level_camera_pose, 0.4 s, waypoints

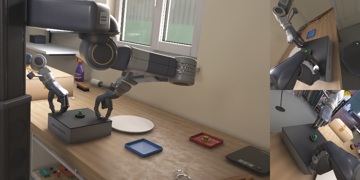R -105 434 1263, -1 100 0, -90 -1 44, 18, tips 15 30 124, 24 62 125, 6 65 126, -10 41 57, -22 41 52. L -317 434 1283, 0 100 0, -97 0 24, 19, tips 16 -29 123, 24 -64 125, 6 -62 125, -10 -40 57, -21 -41 51. Base. Camera 523, 2 23 97, 100 -9 0
R474609566499600500410499544018t500500500i500500500m500500500r500500500l500500500 L421609571500600500403500524019t500500500i500500500m500500500r500500500l500500500 B500500500

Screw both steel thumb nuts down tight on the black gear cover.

R474609566500600500441500581003t502509497i499494498m500493497r499501499l500500499 L421609571500600499425501567004t500492498i498506498m500505498r499499499
